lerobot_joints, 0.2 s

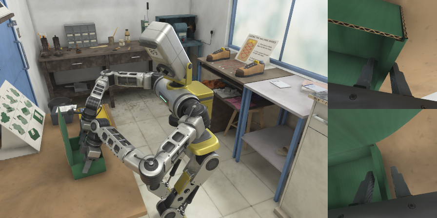R joints 93 33 -95 102 -113 78 -106, 523 -106 885, 44 0 -90, -2 -100 0, 32. L joints 71 30 -68 102 -128 94 -116, 524 106 882, 44 0 -90, -1 100 0, 29. Torso joints 328. Base. Camera 488 925 1563, -33 -81 -48, -92 39 -1
{"right_j1.pos": 92.8, "right_j2.pos": 32.7, "right_j3.pos": -95.0, "right_j4.pos": 101.9, "right_j5.pos": -113.1, "right_j6.pos": 77.7, "right_j7.pos": -106.5, "right_grip.pos": 30, "left_j1.pos": 70.7, "left_j2.pos": 30.0, "left_j3.pos": -67.9, "left_j4.pos": 101.9, "left_j5.pos": -128.3, "left_j6.pos": 93.8, "left_j7.pos": -116.2, "left_grip.pos": 27, "t1.pos": 327.8, "forward.pos": 0.0, "left.pos": 0.0, "turn_left.pos": 0.0}

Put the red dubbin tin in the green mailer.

{"right_j1.pos": 96.2, "right_j2.pos": 30.9, "right_j3.pos": -90.7, "right_j4.pos": 93.9, "right_j5.pos": -97.0, "right_j6.pos": 86.7, "right_j7.pos": -110.8, "right_grip.pos": 40, "left_j1.pos": 75.7, "left_j2.pos": 28.3, "left_j3.pos": -64.6, "left_j4.pos": 97.1, "left_j5.pos": -117.2, "left_j6.pos": 102.7, "left_j7.pos": -112.8, "left_grip.pos": 30, "t1.pos": 328.8, "forward.pos": 0.0, "left.pos": 0.0, "turn_left.pos": 0.0}
